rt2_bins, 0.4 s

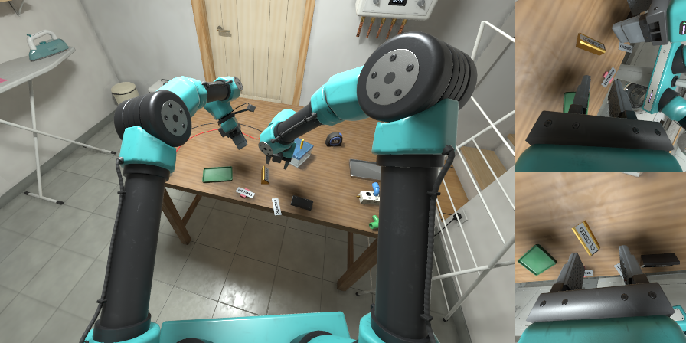R 629 -109 115, 18 4 -98, -36 -93 -10, 58. L 693 26 154, -41 -48 -78, -89 0 46, 31. Camera 49 -4 700, 67 -3 -74, -5 -100 0

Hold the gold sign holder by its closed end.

0 129 155 99 108 120 177 106 126 142 97 132 157 96 170
